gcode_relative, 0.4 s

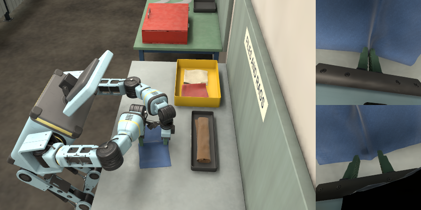R 482 -11 40, 4 -1 -100, 5 -100 1, 45. L 609 -3 30, -4 0 -100, -6 100 0, 5. Base. Camera 706 -1137 1276, -9 75 -65, 100 9 -3

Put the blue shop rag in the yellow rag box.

T1 G91 G1 X0.8 Y-0.1 Z-17.9
T2 G91 G1 X0.0 Y0.1 Z4.0 A0.0 B0.0 C0.0 S6.7
